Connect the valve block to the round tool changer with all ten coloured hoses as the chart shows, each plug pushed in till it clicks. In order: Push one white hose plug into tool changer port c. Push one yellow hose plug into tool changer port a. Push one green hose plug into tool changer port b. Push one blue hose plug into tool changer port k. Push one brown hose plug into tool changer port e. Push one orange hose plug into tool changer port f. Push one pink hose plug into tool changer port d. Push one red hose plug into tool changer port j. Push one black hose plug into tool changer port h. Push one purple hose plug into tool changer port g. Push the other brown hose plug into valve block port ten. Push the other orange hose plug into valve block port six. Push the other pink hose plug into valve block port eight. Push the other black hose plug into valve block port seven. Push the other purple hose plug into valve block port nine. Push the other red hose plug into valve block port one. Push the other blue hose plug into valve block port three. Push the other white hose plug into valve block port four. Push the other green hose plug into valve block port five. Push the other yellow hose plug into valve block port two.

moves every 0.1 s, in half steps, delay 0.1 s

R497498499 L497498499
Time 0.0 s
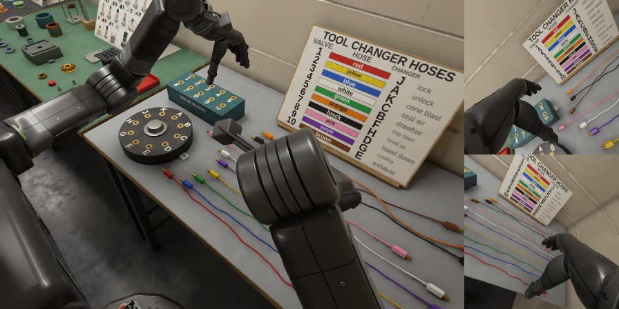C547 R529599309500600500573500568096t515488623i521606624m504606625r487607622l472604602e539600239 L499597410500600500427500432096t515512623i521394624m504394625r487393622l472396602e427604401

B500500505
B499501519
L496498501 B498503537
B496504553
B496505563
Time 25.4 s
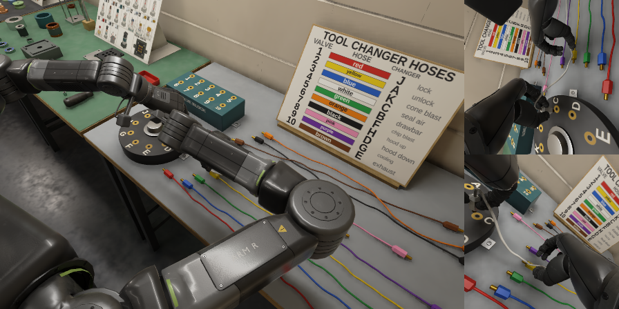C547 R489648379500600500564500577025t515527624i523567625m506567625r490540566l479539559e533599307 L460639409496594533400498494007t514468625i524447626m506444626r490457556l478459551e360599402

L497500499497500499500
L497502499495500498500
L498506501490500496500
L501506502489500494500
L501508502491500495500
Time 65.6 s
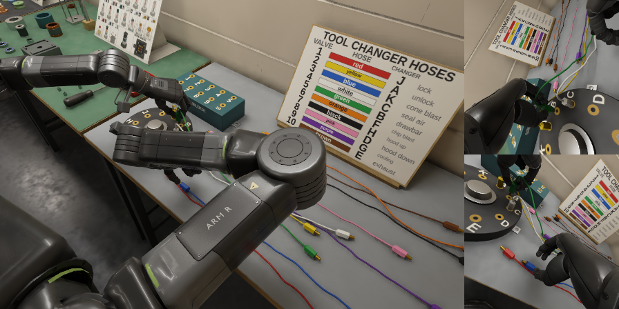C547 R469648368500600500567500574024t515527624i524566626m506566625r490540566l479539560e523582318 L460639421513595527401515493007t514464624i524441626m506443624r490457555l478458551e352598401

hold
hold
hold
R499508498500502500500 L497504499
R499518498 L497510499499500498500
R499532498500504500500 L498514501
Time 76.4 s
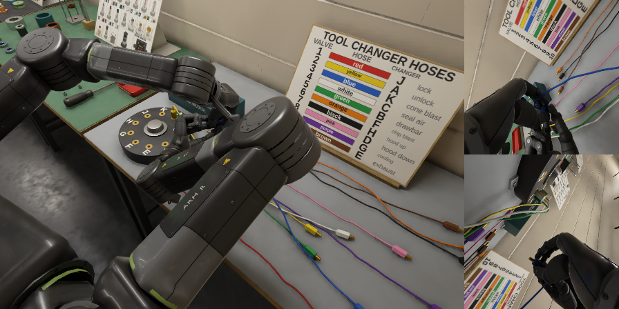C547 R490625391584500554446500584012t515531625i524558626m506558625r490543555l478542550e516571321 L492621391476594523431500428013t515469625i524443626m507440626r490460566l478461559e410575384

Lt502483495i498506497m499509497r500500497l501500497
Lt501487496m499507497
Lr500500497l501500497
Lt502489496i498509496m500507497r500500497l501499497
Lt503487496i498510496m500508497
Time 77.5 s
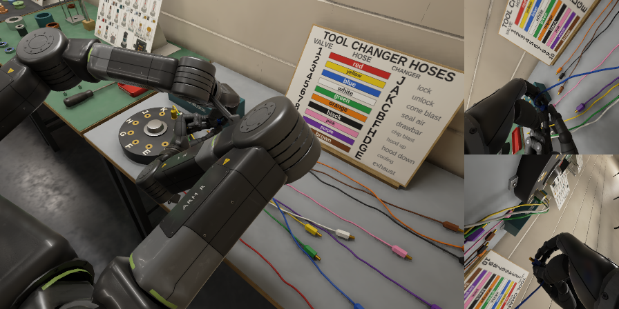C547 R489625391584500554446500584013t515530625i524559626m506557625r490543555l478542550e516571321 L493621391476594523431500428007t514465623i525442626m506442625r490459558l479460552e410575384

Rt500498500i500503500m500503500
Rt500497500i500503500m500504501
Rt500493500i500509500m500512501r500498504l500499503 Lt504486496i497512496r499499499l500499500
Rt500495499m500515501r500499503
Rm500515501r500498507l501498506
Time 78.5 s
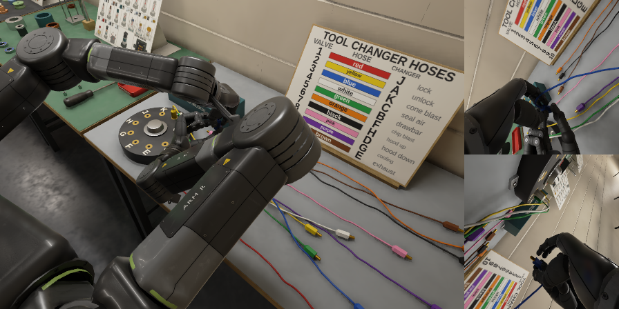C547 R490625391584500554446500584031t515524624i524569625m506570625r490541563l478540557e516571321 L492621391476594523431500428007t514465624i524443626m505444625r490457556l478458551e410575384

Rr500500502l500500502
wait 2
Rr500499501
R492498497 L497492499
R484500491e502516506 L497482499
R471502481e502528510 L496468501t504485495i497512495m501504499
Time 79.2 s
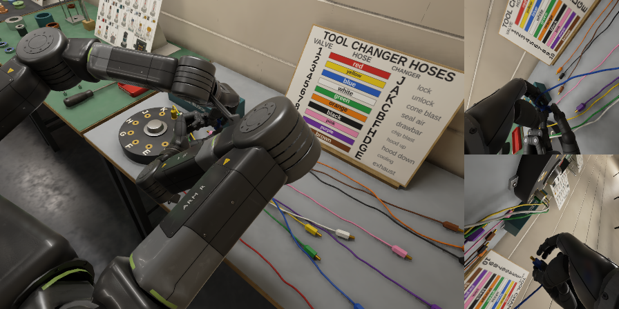C547 R488625390584500554446500584031t515524624i524569625m506570625r490540566l478540559e516572322 L492619391476594523431500428007t514465624i524443626m506444625r490457556l478458551e410575384

R458502471e498532516 L495460504500502500500e496480495
R455502468500502504500e489526522 L488466518500506500500e483482505
R462496474498506512500 L478476541500512500500
R477496481498510522500 L467494567500518500500
R493494488497514529500 L458508590499524503500
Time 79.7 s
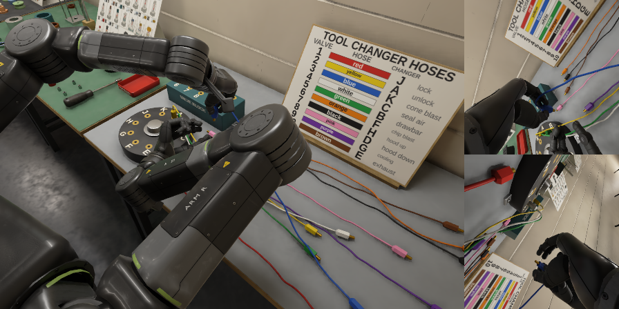C547 R481626384585507551449497586031t515524624i524569625m506570625r490540566l478540559e515577325 L489614399477594525426500433007t515465624i524443626m507444625r490457556l478458551e404572387

R503490492496518534500t500504501i500497501m500497500 L453512603499530503500
R506488493497518536500t501503500i499499500m500497499l501500500 L448514607498532501500
R508488493497518536500t500501500m500498500 L439512600500534500500e410526540
R510488492497516536500t500503499i500497499m500498499 L424514591500536500500
R510488492497516536500t501508498i500494499m500496499r500501498l500500499 L410514572500538500500
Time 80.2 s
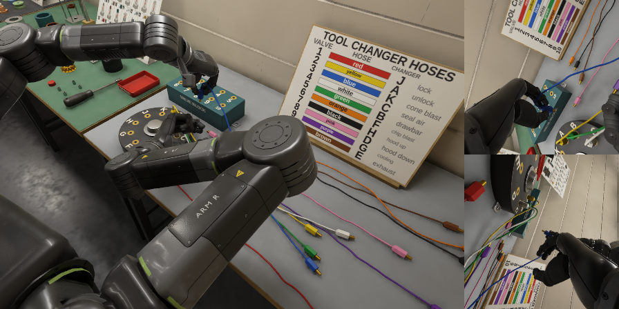C547 R482624382586534538465486592026t515526624i523568625m506567625r490540566l479540559e520581321 L476618424483594530410498456007t515465624i524443626m507444625r490457556l478458551e384579397

R508488493497518536500t500501500i500501500m500499500r500501500l500499500e519508484 L396518559498538501500
R509488494497518536500t500505499i499499500m500497500r500500499l500500499e517504483 L390516542499538503500e381532515
R510488494497518536500t499496501i500502501m500502501r500500501l500500501 L385518531499538503500e384528506
R513488495499518535500 L399522521501532502500
R514492497497516536500t500496501 L421544512499524503500
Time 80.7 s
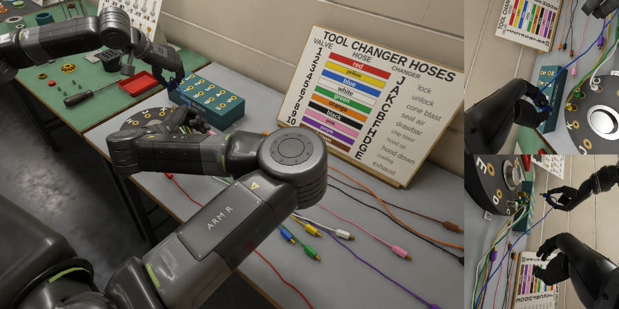C547 R484623380576560525484481597022t515529624i523566625m506565625r490540566l479539559e524583317 L450623435492594533401496486007t515465624i524443626m507444625r490457556l478458551e355587401

R519494505497516536500 L453556506498516501500
R526498516498518538500 L477568501
R530504527498518538500 L494564496t502483494i498511496m499508496
R532506537497516536500 L500548494
R535508544497516536500e511518489 L500526496
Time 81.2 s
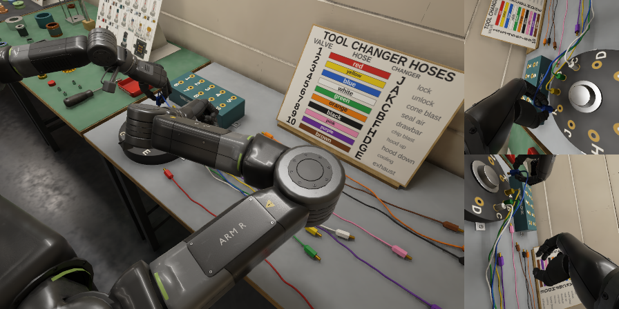C547 R490625386554583512506482598024t515527624i524566626m506566625r490541566l479539560e529588312 L444638436494594533400496493007t514465624i525443626m506444625r490457556l478458551e348595401

R538512552497518536500e507520495 Lt502488497i498508498m500505498
R540514557499518535500e504520499
R541516559499516535500
R541516559498516538500 Lt502487496i498509497m499506497
R542520556498516538500
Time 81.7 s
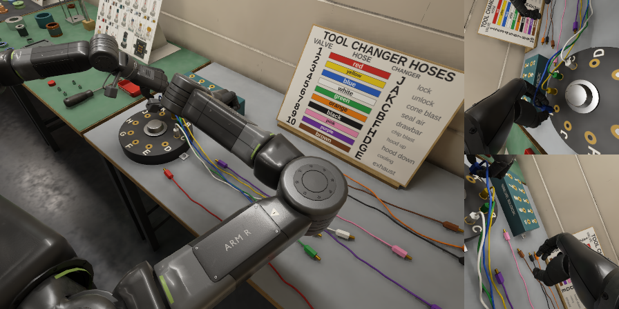C547 R498629399530595504523489597024t515527624i524566626m506566625r490541566l479539560e529593312 L444639436494594533400496493007t514466624i525443626m506444625r490457556l478458551e347596401

R542530556499518535500
R539546554499518535500
R534560547497516531500
R526566533499510524500
R516560519501506514500e497528503
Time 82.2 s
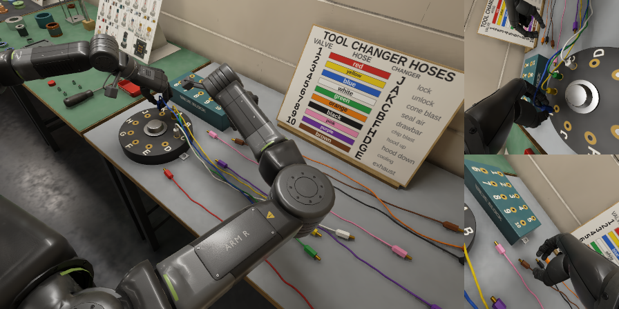C547 R506641411503600499538500593024t515527624i524566626m506566625r490541566l479539560e527602316 L444639436494594533400496493007t514466624i525443626m506444625r490457556l478458551e347596401

R505542507e498520501
R500524500e500510500
R497510497500500500500e498508501
hold
L499498498
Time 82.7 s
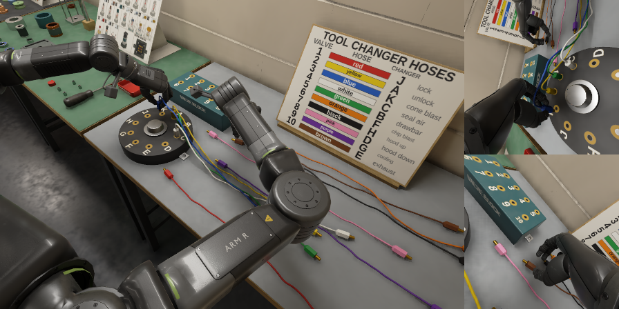C547 R507648412500600500539500592024t515527624i524566626m506566625r490541566l479539560e527604316 L444639436494594533400496493007t514466624i525443626m506444625r490457556l478458551e347596401

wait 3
R501496497 L501498497
R503496497
hold
R501498497 L501496497
hold
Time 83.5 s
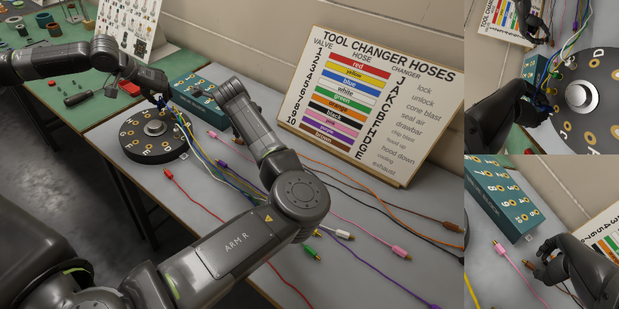C547 R507648412500600500539500592024t515527624i524566626m506566625r490541566l479539560e527604316 L444639435494594533400496493007t514466624i525443626m506444625r490457556l478458551e347596401

hold
L499498498499502498500
L497500499496502495500
L496502500492500490500
L496504500490500485500
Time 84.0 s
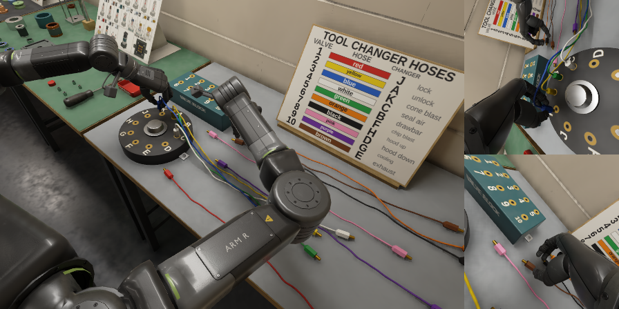C547 R507648412500600500539500592024t515527624i524566626m506566625r490541566l479539560e527604316 L444640436498595530400500493007t514466624i525443626m506444625r490457556l478458551e346597400

L496504501490500485500
L494504502490500487500
L498502501494500491500e493504499
L500504500496500495500
L503506501
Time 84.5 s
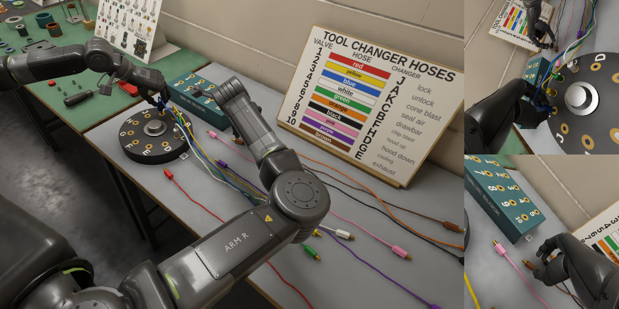C547 R507648412500600499539500592024t515527624i524566626m506566625r490541566l479539560e527605316 L444641436506597524401508493007t514466624i525443626m506444625r490457556l478458551e343599400

L503508501
L502508499
L499508496
hold
L499504496t502486496i497509497m500507498
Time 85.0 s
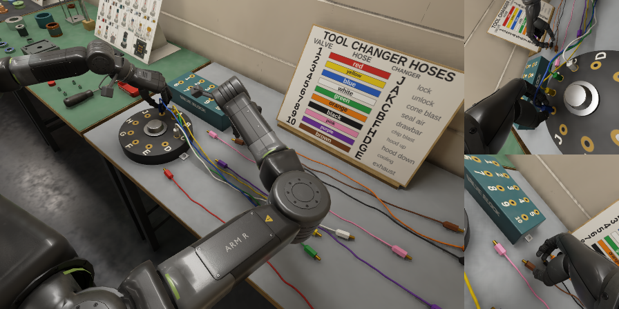C547 R507648412500600500539500592024t515527624i524566626m506566625r490541566l479539560e527605316 L444643436506597524401508493007t514465624i525443626m506444625r490457556l478458551e343600400

Lt502484495i497510496m500508497
Lt503483494i497511496
Lt503482494m500509496
R499502498500502500500 L499504498
R499510498500504500500 L499508498
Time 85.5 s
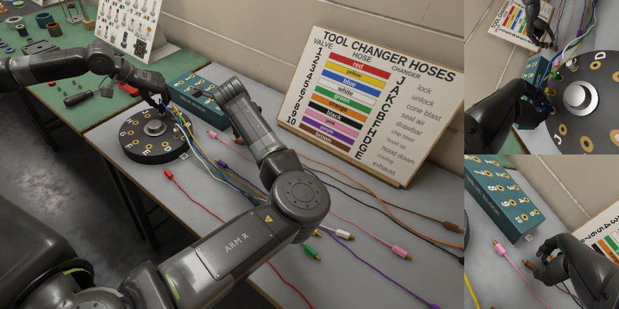C547 R507648412500600500540500592024t515527624i524566626m506566625r490541566l479539560e527605316 L444643436506597524401508493006t514466624i525443626m507445625r490457556l478458551e343600400

R499524496500506500500 L499512498
R499538498502510499500 L499516498
R497542499503510501500 L499518498
R497534499 L497522497
R499526498500504500500 L497526497
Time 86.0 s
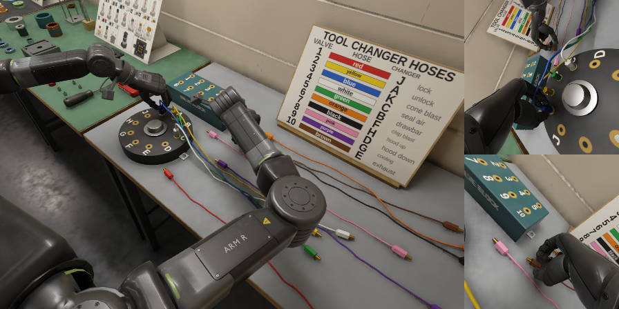C547 R507657412500600501545500589024t515527624i524566626m506566625r490541566l479539560e526609316 L444645436507597524401509493006t514465624i525443626m507445625r490457556l478458551e343601400

R502520499 L497526499
R502516499 L497522499
hold
L497520497
L497514497
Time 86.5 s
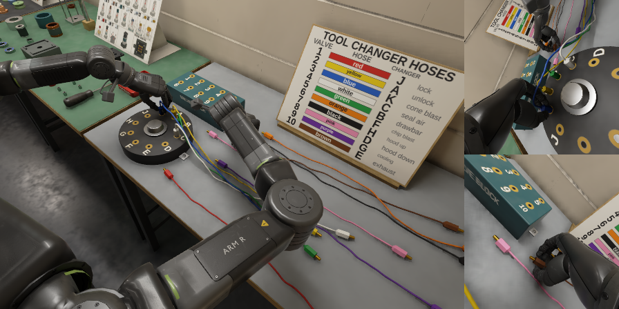C547 R507659412500600501546499589024t515527624i524566625m506566625r490541566l479539560e526611316 L444646436507597525401509493006t514465624i525443626m507445625r490457556l478458551e343602400

L497510497
L497506497
L499504496
hold
L499504496
Rt500501501i501501500
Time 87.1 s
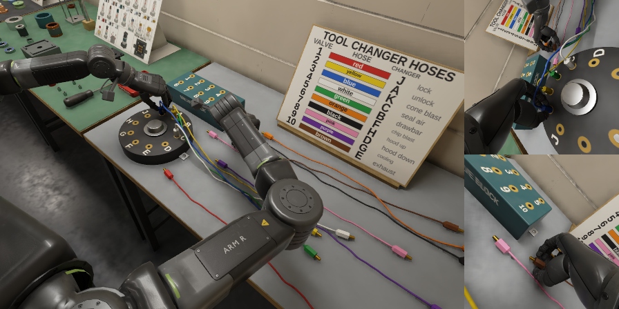C547 R507659412500600500546500589025t515527625i524566625m506566625r490541566l479539560e526611316 L444646436507597524401508493006t514465624i525443626m507445626r490457556l478458551e343602400

Ri501502500
Rt500503500i500498500m500497500
Rt500507500i500495500m500495500 L499496496
Rm500495500 L499490496
Rt500507499i500495500m500495500 L499490498t504482494
Rt501510499i500495500m500495500 L499490498
Ri500495500m500495500
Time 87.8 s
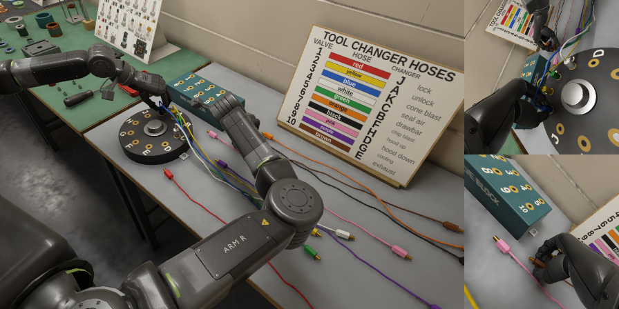C547 R507658412499600500546500589017t514529625i524561626m506560625r490541566l479539560e526610316 L444645436506597523401508493007t515466625i525443626m507445626r490457556l478458551e343602400

Rt501503499m500499500
Rt501510497i499497499m500497498r500500499l500500499
Rt502517495i498494498m500494497r500500497l500500497
Rt502522493i498492497m500492496l501500497
Rr500500497
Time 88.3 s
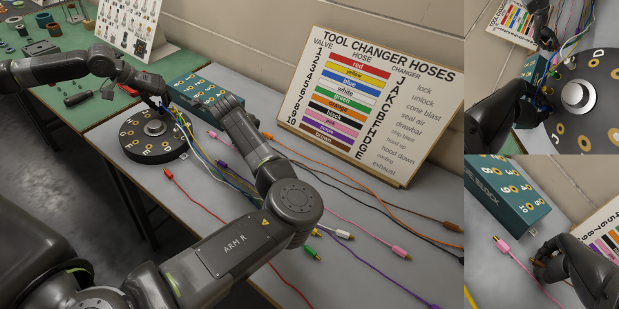C547 R507658412500600500546500589012t515531625i524558626m507558625r490540563l479539557e526610316 L444645436506597523401508493007t515466625i525443626m507445626r490457556l478458551e343602400

Rt502521493m499492496r500500497l501501498
Ri498491497l501500498
Rr500500497l500500498
Rr500500497l500500498
hold
R502500495t502518494i499492497m500493497r500501497l500501498 L501494497t501491497i499506498m499505497
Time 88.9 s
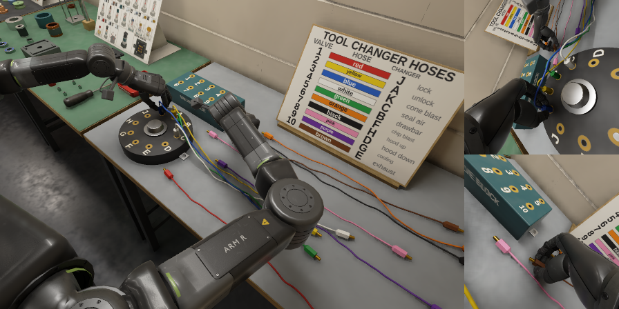C547 R507659413500600500546500589012t514531625i523558626m506558625r490540559l479540554e526610316 L443645436506597523401508493007t515466625i525443626m507445626r490457556l478458551e343601400

R502490495t502517495i499493497l500501498 L501498497t499500500i500501500m500501500
R501472497t502515496i499494498m500494498 Lt500501500i500499500m500499500
R501450497r499501499l500501499e501472504 L499500496t500501500i499498500m500498500
R497442497500496494500t501514496l500501499 Lt500501500i499497500m500497500
R494442496500492483500t501513497r499501499 Lt500502500i500497500m500497500
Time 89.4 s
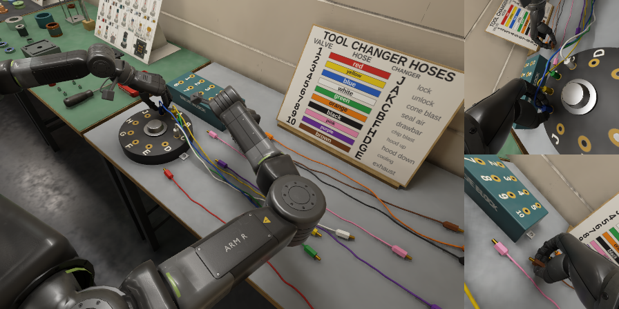C547 R507651412501600500546499589012t515532625i524559626m507559626r490542556l478542551e526606316 L444645436506597524401508493011t515468625i525440627m507443626r490457556l478458551e343602400

R490454496498488473500r500501499 Lt500507500i500491499m500489500r500502503l501502502
R490466496497486467500t501512497i499494498 Li499492499m500487499r500503504l501502503
R490476496499486464500m499494497r500501500 L501492497t501504499i499495499m500492499r500502507l501502506
R490482496499486464500 L501480497m500499500
R489482494499486464500 L501460497r500500504l500501503
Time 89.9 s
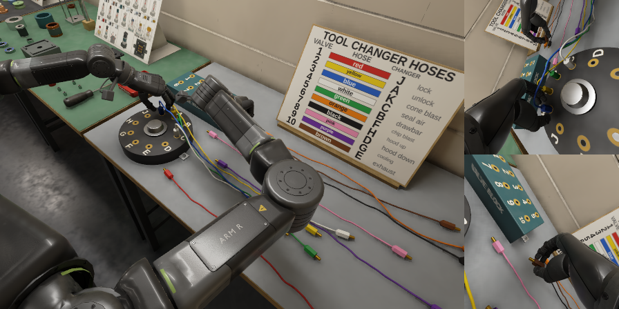C547 R506643412528596500534490594012t514531625i524559626m506558625r490543556l478542551e524600319 L444644436506597523401508493027t515474624i524432625m507431625r490460563l479461557e343601400

R489482494498484462500 L501440497r500500502l500500502e504470500
R489480494498484462500 L512426493503496501500r500500502l500500502
R489480494498484462500 L532424487503492501500
R491484493499486464500 L558432477501486504500
R491484495499486464500e486476514 L582438469502478506500
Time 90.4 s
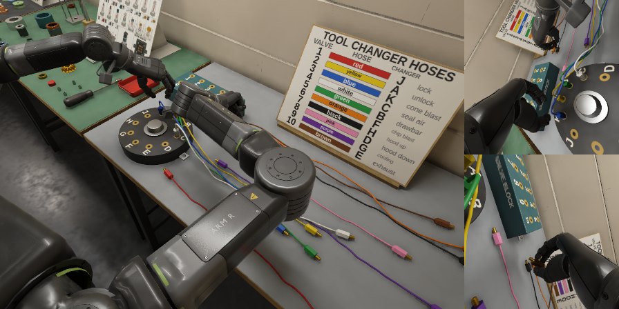C547 R504639411556583504517484597012t514531625i524559626m506558625r490543556l478542551e521596322 L449629435504597525401507488026t515474624i524432625m507432625r490460566l479461559e349593401

R491484495499486464500e489480511 L600442464505474507500
R491482493499484464500e487480512 L605444460507472506500
R490484491499484464500 L605440462507472506500
R491482493498484462500 L605442460505472507500e626440476
R491486493498486462500 L605444460505472507500
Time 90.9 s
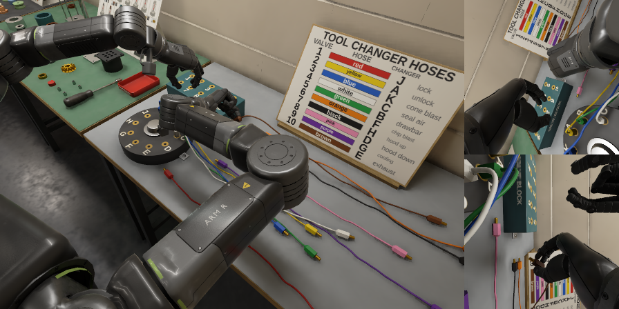C547 R502634410580559513497483599012t514531625i524559626m506558625r490543556l478542551e519591324 L476614425491596528407502464026t515474624i524432625m507432625r490460566l479461559e376580399

R491484493498486462500 L605442462507472506500
R491484493499486464500 L602446459506474504500
R491484493499484464500 L600450454506476504500
R491484493499484464500e493480503 L585468444504480505500
R493484492498486462500 L563492432503488503500
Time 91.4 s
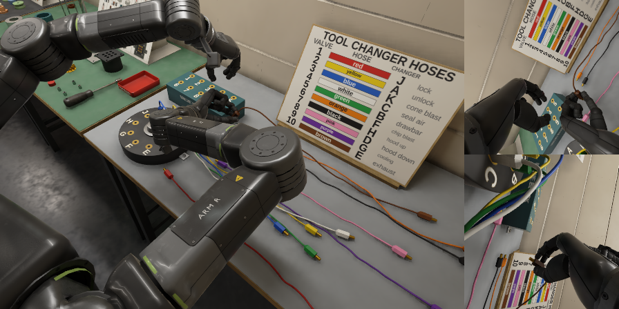C547 R501630409592532523480488597012t514531625i524559626m506558625r490543556l478542551e517587326 L500603414481594528416499446026t515474624i524432625m507432625r490460566l479461559e408571384

R491484495498486462500 L537510436
R490486496498486462500 L517514452
R490486496499486466500 L505510474
R494488496499488470500 L500504489
R496488495499490477500
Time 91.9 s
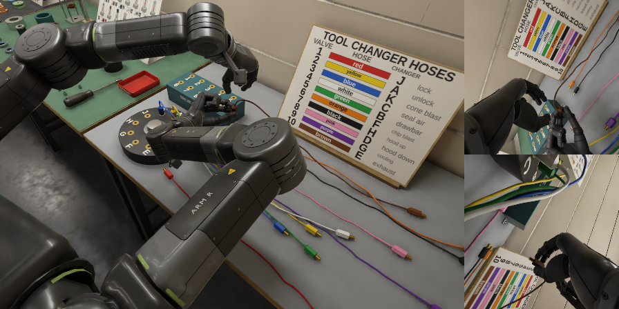C547 R500626409594506533467497594012t514531625i524559626m506558625r490543556l478542551e515584326 L504606405481594529417500445026t515474624i524432625m507432625r490460566l479461559e414571380

R497492497500494483500
R497494497498496490500
Re494492502
hold
hold
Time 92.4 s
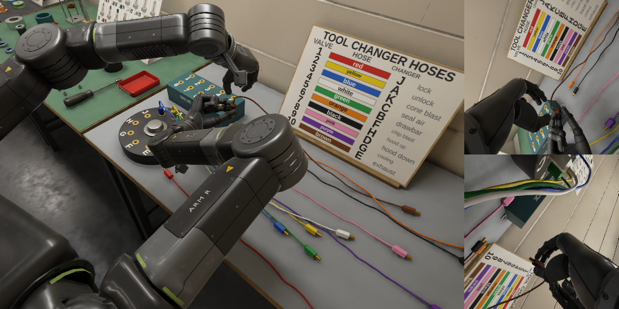C547 R500625408593500536464500593012t514531625i524559626m506558625r490543556l478542551e515582326 L504606405481594529416500445026t515474624i524432625m507432625r490460566l479461559e414571380

hold
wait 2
R496498500
L496496500
R496498500502500499500
hold
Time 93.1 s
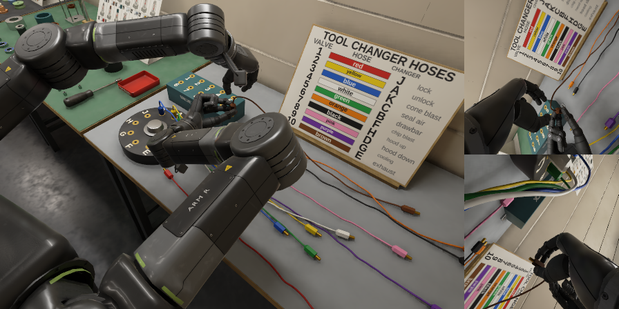C547 R499625408593500536464500593012t514531625i524559626m506558625r490543556l478542551e515582327 L503606405481594529416500445026t515474624i524432625m507432625r490460566l479461559e414571380

hold
hold
L496508500
L496518501500498500500e501504502
L497534503
L498542505499498498500
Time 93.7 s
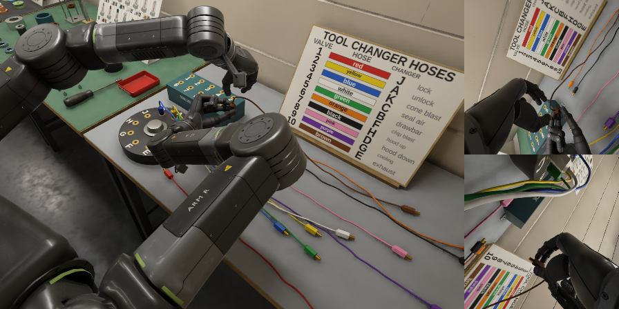C547 R499625408593500536464500593012t514531625i524559626m506558625r490543556l478542551e515582327 L503609406480594529417500444026t515474624i524432625m507432625r490460566l479461559e414572380

L496544506
L492536507
L491530506i500501500
L491528506
L491524506
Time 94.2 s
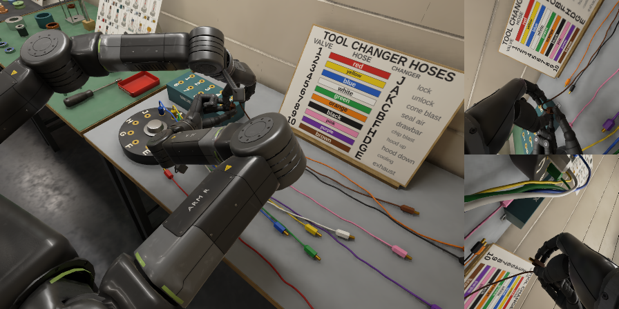C547 R499625408593500536464500593012t515531625i524559626m506558625r490543556l478542551e514582327 L503618407481594528417500444027t515474624i524432625m507432625r490460566l479461559e412577383

Rm500495498 L491518506
L494510502
hold
L499498498
Lt500499501i500503500m500503500
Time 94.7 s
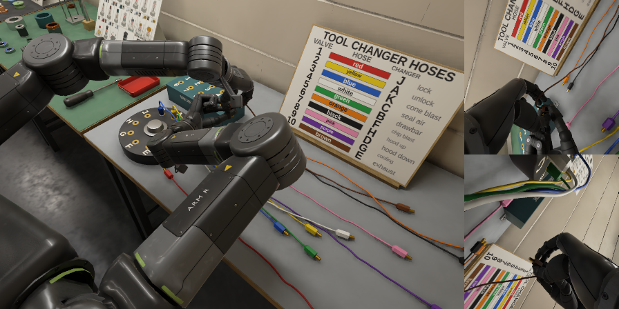C547 R499625408593500536464500593013t515531625i524559626m507558625r490543556l478542551e514582327 L502621409481594528417500444026t515474624i524433625m507432625r490460566l479461559e411578384

L497498499t500497501i500505500m500505500
Lt500496500i500505500m500506500
Lt500494500i500505500m500506500
Lt500495500i500505500m500506500
Lt500496500i500505500m500501500
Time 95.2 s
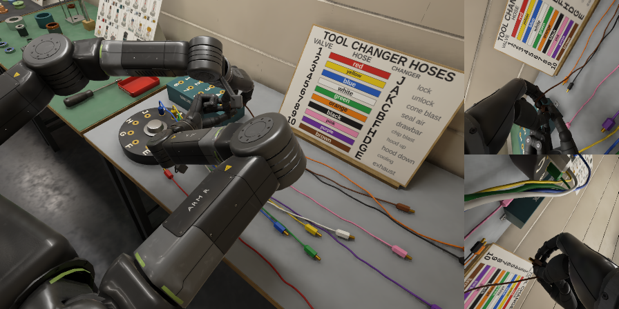C547 R499625408593500536464500593012t515531625i524559626m507558625r490543556l478542551e514582327 L502622409481594528417500444015t515469625i524439626m507439626r490460566l479461559e411579385

Lt499500500i500506500
hold
Lt500492498i499504498m499506498
Lt501485496i498506497m499509497r500500497l500500498
Ll501500497
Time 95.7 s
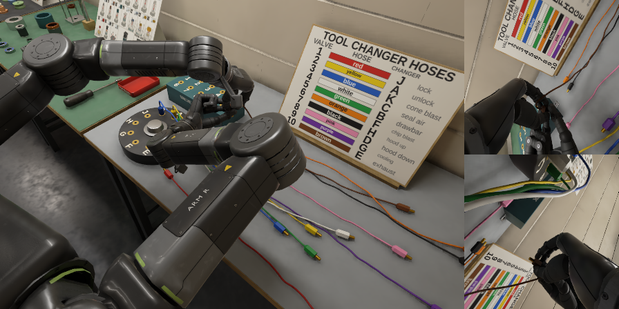C547 R499625408593500536464500593012t514531625i524559626m507558625r490543556l478542551e514582327 L502621409481594528417500444011t515468625i524443626m506440626r490460566l479461559e411579384

Lt502487496r500500497
Rt501508498i499496499m499498500 Lt502487496i498509497m500507497r500500497l501499497
Rr500500501l501499501 Lt503485495m500508497
Lt503484494i498510496m499509496r500500497l500500498
Rr500499502l501499502 Lm499509496r500499497l500500498
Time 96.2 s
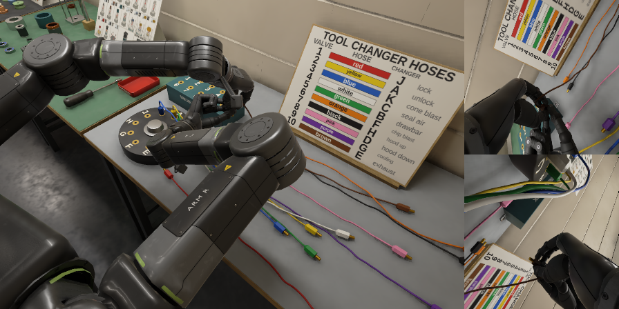C547 R499625408593500536464500593010t514533625i524558626m506557625r490543557l479541552e514582327 L502621409481594528417500444008t514464624i524441626m506442625r490460560l479460555e411579384

Rt501504499i500498499m500499500r500500501l500500501 Li498511496l500500498
Rt501500500i500501500m501500500r500500499l500501499 Lr500499497l500499498
Rt500499500m500501500
Rt500498500i500502500m500502500
Rt500498500i500503500m500503500 Lr499499499l500499499
Rt500497500i500503500m500504501
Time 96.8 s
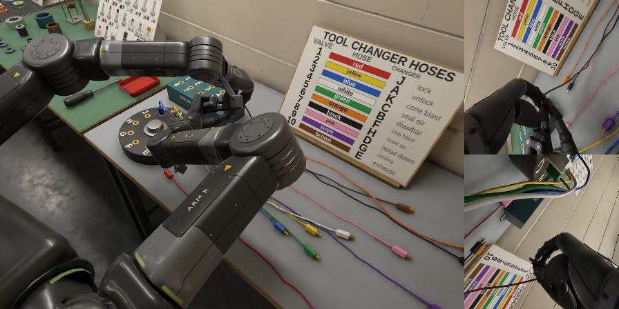C547 R499625408593500536464500593014t514530625i524560626m506557624r490542556l478542551e514582327 L502622409481594528417500444007t514464624i524441626m506443625r490458557l478459552e411579384

Rt500493500i500508500m500512501r500499502l500498502
Rt501494499i500508500m500515501r500498506l500499503
Rm500516502l501498506
Rt501499500m500508501l500500504 Lt503487496i498509497m500507497r500499499
Rm500499500r500500502l500500502 Lt502489497i498508498m500505498
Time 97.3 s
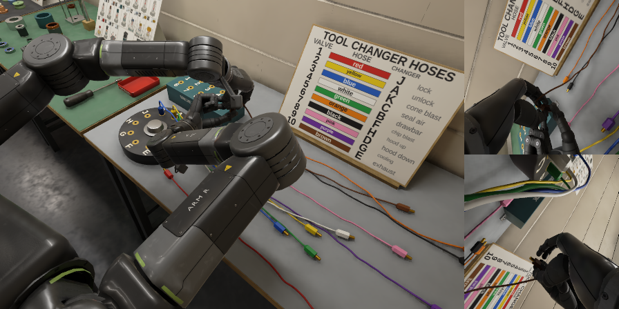C547 R499625408593500536464500593033t515524624i524569626m506574626r490540562l479540556e515582327 L502622409481594528417500444007t514465624i524442626m506444625r490458556l478458551e411579385

Rm500496500r500500502l500500502
Rm500496500r500500502
Rr500500502
Rr500500502l500500501
hold
hold
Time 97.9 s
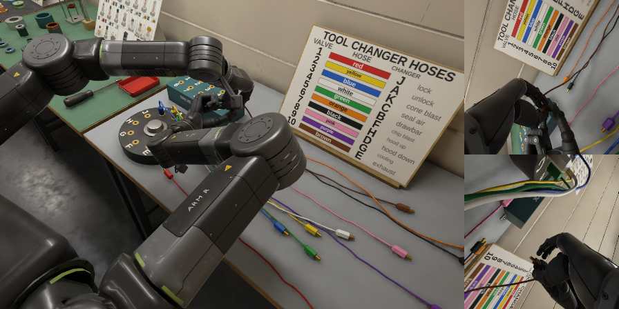C547 R499625408593500536464500593031t515524625i524569626m506570625r490540566l478540559e514582327 L502622409481594528417500444008t514465624i524442626m506444625r490457556l478458551e411578385

Rl501499501
R492498497 L497492499
R482498492 L497482499
R467500487 L498470501
R453502480 L494460502
R456502470500502506500e490520513 L487462516500504500500e489480504
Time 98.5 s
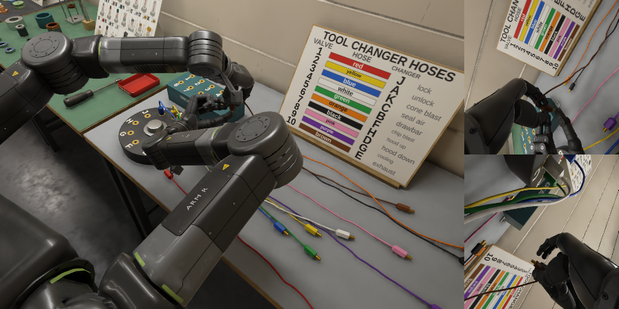C547 R494625406593500536464500593031t515524625i524569626m506570625r490540566l479539560e512583329 L502617409481594528417500444008t514465624i524442626m506444625r490457556l478458551e411577384

R473500459501508514500 L475470536500512500500
R501496448504512522500 L461484563500520500500
R524490441505516528500 L449494583499526498500
R539490437507518534500t500507500i500494500m500495500 L429502582499530498500
R543488435506520536500e550504452 L409506558499532498500e395520550
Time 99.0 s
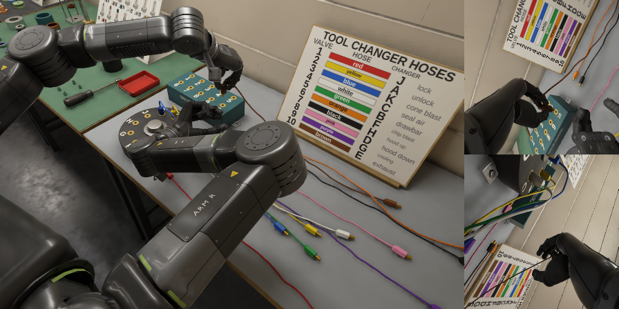C547 R496625392594520526476489596025t515527625i524566626m506567626r490540566l479539560e519586324 L490614426487594531408500462008t514465624i524442626m506444625r490457556l478458551e399578392

R544488433506520536500t500507500i500494500m500495500e548502448 L395510518500530500500m499506497e380514544
R542486434506520536500t500503499m500498499e548502442 L393514474498524501500t502487496i499509497e377510536
R544488433508520536500t500508498i500495499m500496499r500500499l500500499e548508438 L397518442498520501500t502485495m500507497e385512524
R547488434507520534500t500500499i500499500m500498500r499500500l500501500 L404516426498516501500t503483494i498510496m500507497e394508514
R548490436505520535500r500500501l500501500 L406520426498514501500m500508497
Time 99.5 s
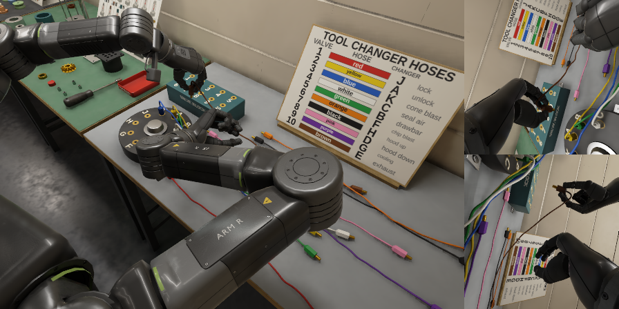C547 R506624377588545514495480598011t515535623i524560625m506562625r490540566l479539559e531587309 L468618419493594533402500479007t514465624i524442626m506444625r490457556l478458551e369580400

R549490435506520536500t500497501r500500501l500500501 L406518426498514501500
R545490441506520536500 L406518428498514501500t503483494i498510496
R542490449505520535500 L406520428498514501500
R539494467505520535500e523502439 L416530436498512501500e419516487
R533498491506518536500 L437544450498508501500e437518488
